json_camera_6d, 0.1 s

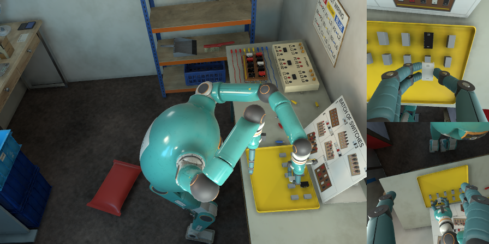R 270 131 1241, 12 66 74, 17 -75 64, 126, tips 0 -75 146, 12 74 147, -12 74 147. L 503 257 1428, 11 67 74, 1 74 -67, 19, tips 0 18 145, 12 -18 146, -12 -18 146. Base. Camera 2188, -12 -66 -74
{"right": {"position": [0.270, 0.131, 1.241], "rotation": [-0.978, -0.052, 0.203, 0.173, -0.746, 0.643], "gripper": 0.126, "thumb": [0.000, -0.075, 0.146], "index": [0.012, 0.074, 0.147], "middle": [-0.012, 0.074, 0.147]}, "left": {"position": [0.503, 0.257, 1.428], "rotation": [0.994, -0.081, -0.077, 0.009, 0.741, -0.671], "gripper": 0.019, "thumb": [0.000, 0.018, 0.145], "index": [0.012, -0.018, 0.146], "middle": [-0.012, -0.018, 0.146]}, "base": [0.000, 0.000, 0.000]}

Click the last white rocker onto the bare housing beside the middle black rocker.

{"right": {"position": [0.270, 0.131, 1.241], "rotation": [-0.978, -0.052, 0.203, 0.173, -0.746, 0.643], "gripper": 0.126, "thumb": [0.000, -0.075, 0.146], "index": [0.012, 0.074, 0.147], "middle": [-0.012, 0.074, 0.147]}, "left": {"position": [0.503, 0.254, 1.431], "rotation": [0.994, -0.081, -0.077, 0.009, 0.741, -0.671], "gripper": 0.004, "thumb": [0.000, 0.000, 0.137], "index": [0.012, -0.004, 0.141], "middle": [-0.012, -0.004, 0.141]}, "base": [0.000, 0.000, 0.000]}
